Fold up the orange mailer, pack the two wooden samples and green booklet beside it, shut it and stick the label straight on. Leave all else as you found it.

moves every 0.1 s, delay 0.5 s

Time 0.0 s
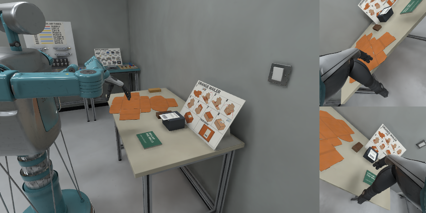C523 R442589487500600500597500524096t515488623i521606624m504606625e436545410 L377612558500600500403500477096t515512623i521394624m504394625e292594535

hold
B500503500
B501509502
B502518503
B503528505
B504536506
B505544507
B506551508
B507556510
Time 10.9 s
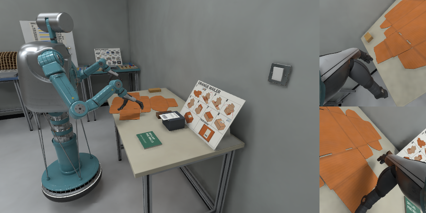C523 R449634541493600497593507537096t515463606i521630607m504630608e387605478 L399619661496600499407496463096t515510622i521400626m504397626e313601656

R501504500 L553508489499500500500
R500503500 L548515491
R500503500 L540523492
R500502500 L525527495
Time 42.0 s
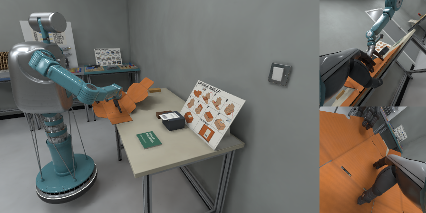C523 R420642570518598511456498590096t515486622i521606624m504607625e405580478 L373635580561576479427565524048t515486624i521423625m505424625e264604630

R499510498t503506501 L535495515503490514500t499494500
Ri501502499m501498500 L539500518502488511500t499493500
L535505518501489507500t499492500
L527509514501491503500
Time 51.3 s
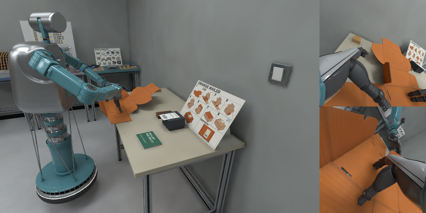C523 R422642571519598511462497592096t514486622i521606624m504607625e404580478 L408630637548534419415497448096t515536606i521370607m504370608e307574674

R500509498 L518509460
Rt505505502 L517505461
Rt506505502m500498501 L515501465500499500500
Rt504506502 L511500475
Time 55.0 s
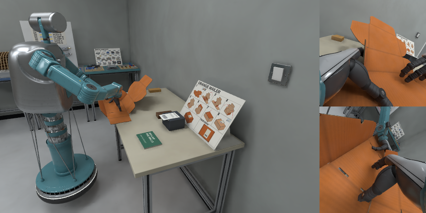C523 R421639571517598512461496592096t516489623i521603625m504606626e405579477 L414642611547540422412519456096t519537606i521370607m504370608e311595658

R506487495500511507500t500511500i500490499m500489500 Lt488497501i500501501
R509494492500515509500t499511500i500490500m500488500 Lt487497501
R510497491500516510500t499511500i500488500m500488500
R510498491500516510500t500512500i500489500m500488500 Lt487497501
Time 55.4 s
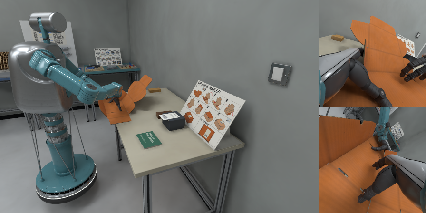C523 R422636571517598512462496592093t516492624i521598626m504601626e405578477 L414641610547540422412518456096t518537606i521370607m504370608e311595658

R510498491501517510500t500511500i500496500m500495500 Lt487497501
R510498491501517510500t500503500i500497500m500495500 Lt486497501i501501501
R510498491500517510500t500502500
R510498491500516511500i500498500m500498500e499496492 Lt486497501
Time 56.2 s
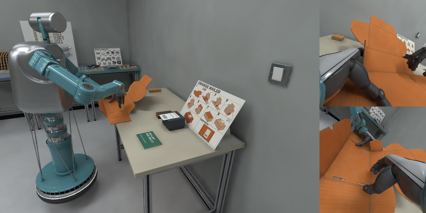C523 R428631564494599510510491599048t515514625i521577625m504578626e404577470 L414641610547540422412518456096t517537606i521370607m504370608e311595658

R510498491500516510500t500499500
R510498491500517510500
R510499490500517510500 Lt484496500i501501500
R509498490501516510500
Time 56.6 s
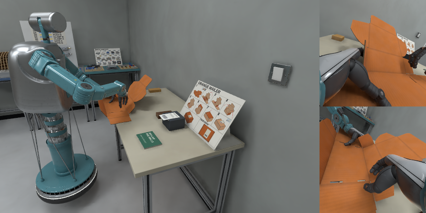C523 R432630559481597514534494594044t515517624i521576625m504577625e403575466 L414641610547540422412518456096t516537606i521370607m504370608e311595658

R509498490501516510500
R510498490500517510500 Lt485496501
R510499490500517510500
R509499491500516510500 Li501500500
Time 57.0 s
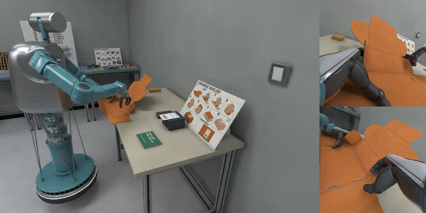C523 R435629556471594520557500582045t515517624i521576625m504577626e402574464 L414641610547540422412518456096t516537606i521371607m504370608e311595658

R509498491500516510500
R509498490501517510500 Li501499501
R509498490501517510500 Lt485496502
R509499490500516510500
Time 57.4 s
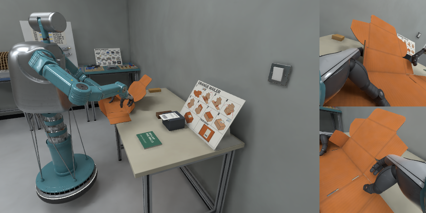C523 R439628552464589528574509567045t515517624i521576625m504577626e401574461 L414641610547540422412517456096t515537606i521371607m504370608e310595658

R510499490500516510500
R509499490500517510500 Lt485496501
R509498490500517510500 Li501502501
R508498490500516510500
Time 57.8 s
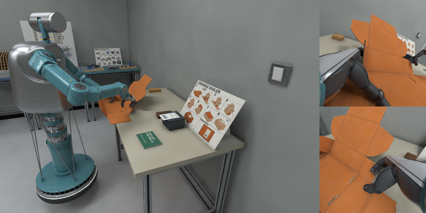C523 R442627548459583538585519550045t515517624i521576625m504577626e400573458 L414641610547540422412517456096t515537606i521369607m504370608e310595658

R509499490500516510500e500495495
R508499490501517510500e500495495
R509498490501517510500
R509503495500515509500 Li501501500
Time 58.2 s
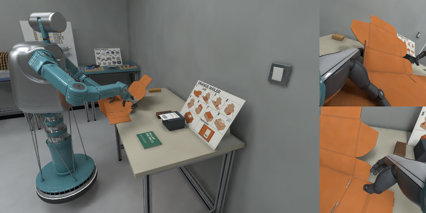C523 R445626544458577548590532528045t515517624i521576625m504577626e399572456 L414641610547540422412517456096t515536606i521369607m504370608e310595658

R511515506500513508500
R512523516500509506500 Li501501500
R510525519
R505519519
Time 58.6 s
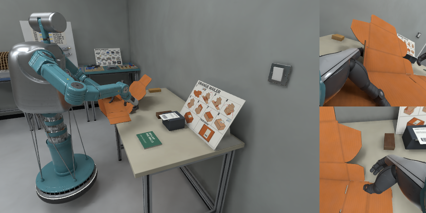C523 R449625540460570560588547504045t515517624i521576625m504577626e399570455 L414641610547540422412517456096t515537606i521370607m504370608e310595658

R498511520
R492504523
R487502529501499499500 Li500501500
R486501525502497497500 Li499500500
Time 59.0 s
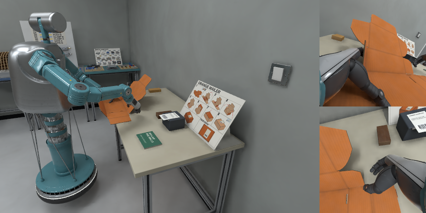C523 R453632545462567564585553495045t515517624i521576625m504577626e401575462 L414641610547540422412517456096t515537606i522371607m504370608e310595658

R487500512503494494500 Lt485495502i500499500
R490499499505492491500
R491499493506491490500
R491498493506490491500e493497482
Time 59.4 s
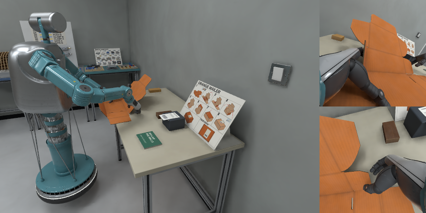C523 R449635557462567564585552497045t515517624i521576625m504577626e402578468 L414641610547540422412517456096t515537606i521371607m504370608e310595658

R491498493505490491500e494496484
R492499494504491492500e493497486
R493500495504493493500e494498489
R494499497504494494500
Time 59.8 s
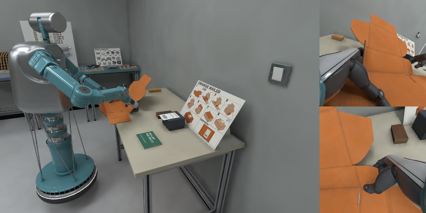C523 R445634557463567564590542508045t515517624i521576625m504577626e400579464 L414641610547540421412517456096t515537606i521370607m504370608e310595658

R494501496503494494500
R493502496504493493500
R491502494505491491500
R484501494504492490500i500498500
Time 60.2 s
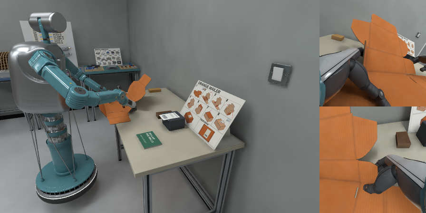C523 R441634554463568564593528523045t515517624i521578625m504577626e397578459 L414641610547540421412517456096t515537606i522370607m504370608e311595658

R471500495500496489500
R462498501498501489500e472517483
R460495514498505491500i501497500e466532494
R465494527499509493500
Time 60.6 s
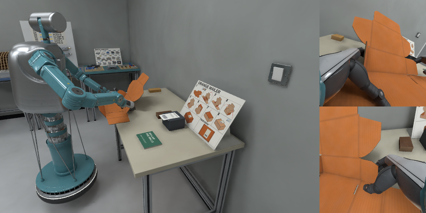C523 R439634552464568564593518533046t515517624i521578625m504577626e395578455 L414641610547540421412517456096t515537606i522370607m504370608e311595658

R478493539500513495500
R490495544500514498500
R496496543500512500500i500494500
R496497536500507501500m500497499 Lt485494503
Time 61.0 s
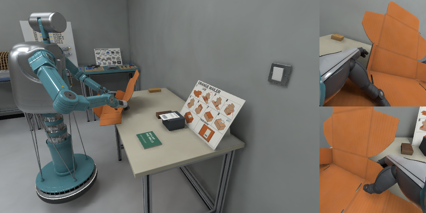C523 R423633554476574563595503532046t515517624i521578625m504577626e385584449 L414641610547540421412517456096t515537606i522370607m504370608e311595658

R491496522500502500500i501492500m500495499
R484493507i501492499
R473489498499498500500i501491499m501493499e494500492 Lt486494504
R468487496i501490499e493499489
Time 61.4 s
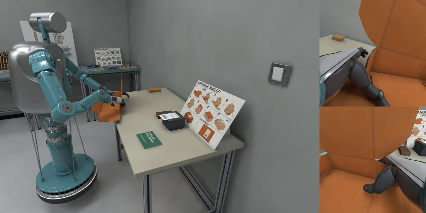C523 R421631568492574567599500512049t515517624i521580626m504581626e376601462 L414640612546541421411517457096t515537605i522370607m504370608e311593660

R472489498i501488499m501491498
R479493501i501487499m502489498 Lt483492505
R486497505i501486498m502488498
Ri501485498m502487497
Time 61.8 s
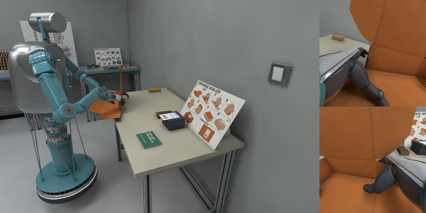C523 R416627567495575566600499509050t515517624i521582626m503582626e373603464 L413640611545541421411516457096t516538605i522370607m504370608e310593660

R494501508i501484498m501487497
Ri501484498m501487497
Ri500484497m501487497
Ri500484497m501487497
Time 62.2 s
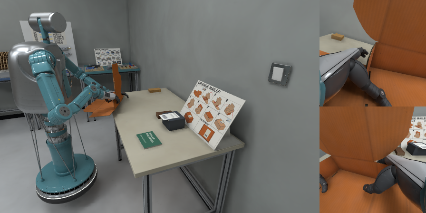C523 R411625564496575566600498508050t515517624i521581626m504581626e370603461 L412641611545541421411516458096t518538604i522370607m504370608e311593660

Ri500484497m501487497
hold
Rm501488497 Lt482491506
hold
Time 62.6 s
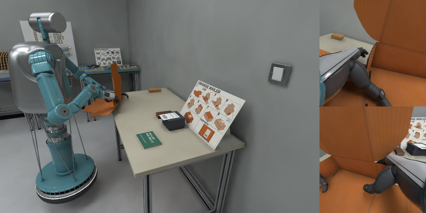C523 R411624564496575566600498508047t515517624i521578625m504579625e371603461 L412641611544541420411515458096t518538604i522370607m504370608e311593660

hold
hold
R495502508501497502500t500505500i500497500m500497499
R497502508501498501500i500499500m500499500
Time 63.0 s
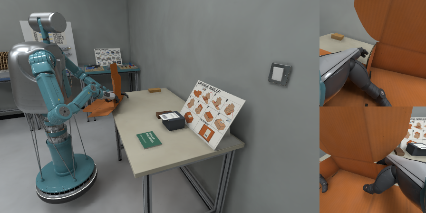C523 R411624564496575566600498508045t515517624i521577625m504577625e371603461 L412641611544541420411515458096t518538604i522370607m504370608e311593660

R499502508501499501500t500505500i501500500m500499500
R501501506500500500500t500504500i500499500m500499500
R503501505500500499500t500504500i501500500m500498499 Lt481490506
R505501504500501499500t500504500m500498499
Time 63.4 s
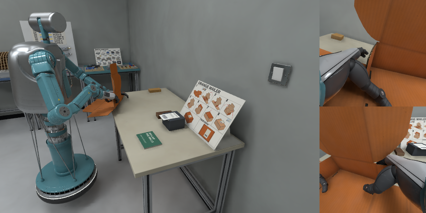C523 R411624565496575566600498508044t515519624i521578625m504578625e370603461 L412641611544541420411515458096t518538604i522370607m504370608e311593660

R506500503500502499500t500504500i501500500m501499499
R506499502499502498500t500503500
R507499502499502497500t500503500
R508499501499503497500t500503500m500499500
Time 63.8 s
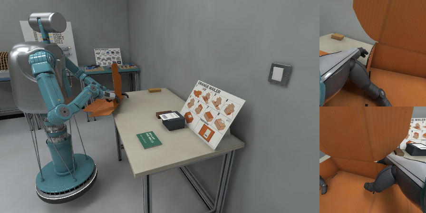C523 R412624565498575567600496507043t515524624i521582626m504582626e370604462 L413640611545541421411516458096t518538605i522370607m504370608e311593660

R507499501t500503500
R505499500499502499500t500503500
R504499500499501499500t499503500
hold
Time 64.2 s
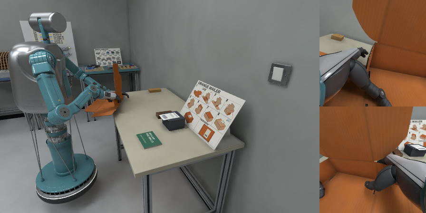C523 R414624566502574567600494503039t516528624i522582626m504582625e369605463 L413640611545541421411516457096t518537605i522370607m504370608e311593660

Rt500502500
Rt500503500
Rt500503500
Rt500503500
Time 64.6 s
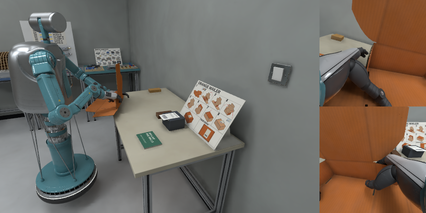C523 R416624566506575566600492500035t515532624i521582626m504581625e369605464 L414640611545541421411516457096t517537606i522370607m504370608e311593660

Rt500503500
Rt500503500
Rt500503500
Rt500503500
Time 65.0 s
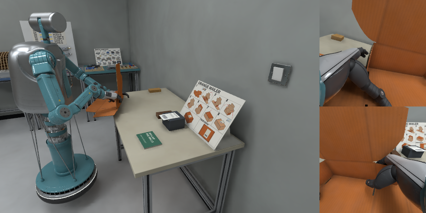C523 R417624566506575566600492500032t515534624i521582626m504581625e369605464 L414640611545541421411516457096t517537606i522370607m504370608e311593660

Rt500503500
Rt500503500
Rt500504500
Rt500504498i499496499m500498499
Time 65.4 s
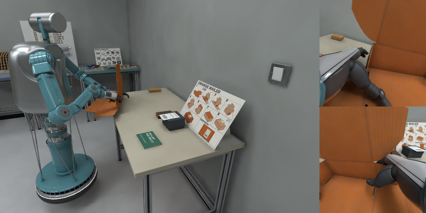C523 R417624566506575566600492500028t515538625i521582626m504581625e369605464 L414640611545541421411516457096t517537606i522370607m504370608e311593660

Rt501514494i499488499m500494499
Rt503524487i499481497m500490498
Rt504526485i500478496m500488498
Rt503516490i500482496m500492498
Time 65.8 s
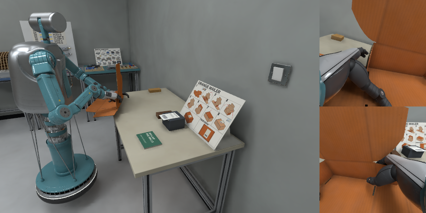C523 R417624566506575566600492500025t515541625i521582626m504581625e369605464 L414640611545541421411516457096t517537606i522370607m504370608e311593660

Rt501512493i500482495m500492498
R499501502i500482495
R501501503499498500500m500492498
R503502504499496500500t502513493i500481495m500491498 L502509498
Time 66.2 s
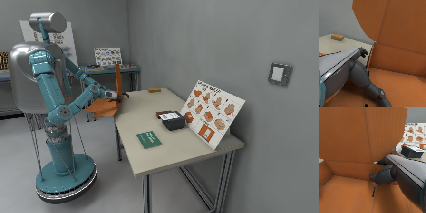C523 R417624565507575566600492500000t518560616i520572625m504573624e369605464 L414640611545541421411516457096t517537605i522370607m504370608e311593660

R507503506500494502500
R511503508500492503500t502514492i500480494 L503509498
R512503509500492504500
R512503509500492505500 L502509498
R510503508500493505500 L502509497
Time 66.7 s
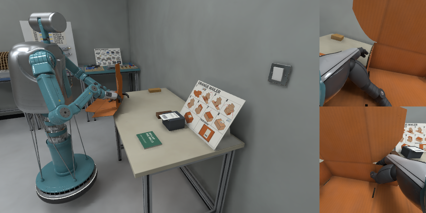C523 R418624566506575566600491501000t517561616i520572625m504573624e370605464 L414640611545541421411516457096t517537605i522370607m504370608e311593660

R508502507500494504500e517490502 Lt482490505
R504501505 L501509497
hold
hold
